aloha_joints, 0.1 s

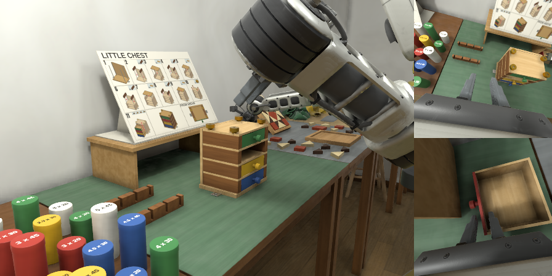R joints 90 26 -108 42 -85 48 17, 708 -282 23, 50 1 -86, 3 -100 0, 25. L joints 141 57 -97 136 94 -87 -101, 369 186 292, 67 1 -74, 1 -100 0, 32. Torso joints 335. Base. Camera -13 825 383, 59 -77 -23, -80 -60 0
[2.469, 0.999, -1.698, 2.374, 1.641, -1.523, -1.771, 0.29, 1.566, 0.460, -1.887, 0.741, -1.486, 0.846, 0.290, 0.23, 0.335, 0.000, 0.000, 0.000]

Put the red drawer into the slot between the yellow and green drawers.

[2.469, 0.999, -1.698, 2.374, 1.641, -1.523, -1.771, 0.29, 1.566, 0.460, -1.887, 0.740, -1.486, 0.846, 0.290, 0.00, 0.335, 0.000, 0.000, 0.000]
